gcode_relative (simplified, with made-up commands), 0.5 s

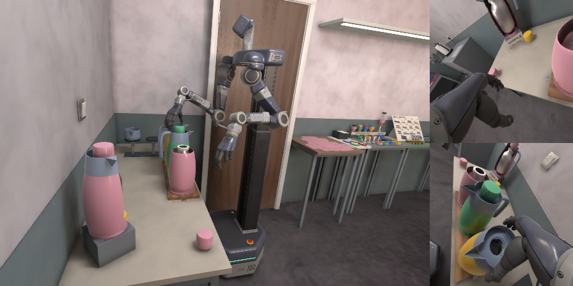R 436 -67 292, -5 0 -100, 62 78 -3, 96, tips 15 -19 119, 21 113 120, 4 113 121, -13 113 118, -29 111 98. L 270 417 220, -1 0 -100, -67 -74 1, 67, tips 15 -6 124, 24 -87 125, 7 -87 125, -10 -41 65, -22 -39 59. Base. Camera 615 1403 635, -28 -92 -29, -96 27 8

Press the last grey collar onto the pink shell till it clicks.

T1 G91 G1 X0.3 Y-0.2 Z21.3
T1 M100 (thumb) 0.1 -2.0 -1.1
T1 M100 (index) -0.2 1.6 -0.8
T1 M100 (middle) 0.4 1.9 -1.3
T1 M100 (ring) 0.9 1.9 -1.0
T1 M100 (little) 0.0 2.0 -2.2
